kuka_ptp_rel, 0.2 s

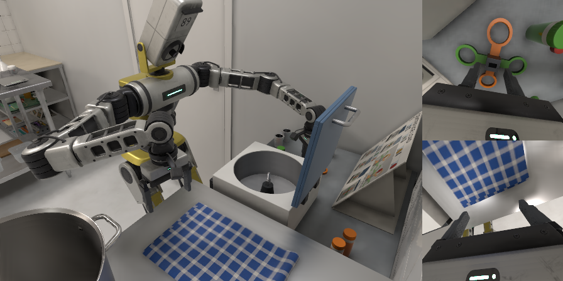R joints 87 68 -73 113 -85 104 -125, 389 -311 217, 0 0 -100, -17 -98 0, 110. L joints 78 41 -86 68 84 -83 -107, 546 293 62, 0 0 -100, -73 68 0, 52. Torso joints 401. Base. Camera 837 -663 714, -55 66 -51, 78 63 -3

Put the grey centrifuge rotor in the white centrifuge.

L: PTP_REL {A1 -1.54, A2 -0.55, A3 -0.12, A4 -0.86, A5 -0.64, A6 1.55, A7 -0.20}
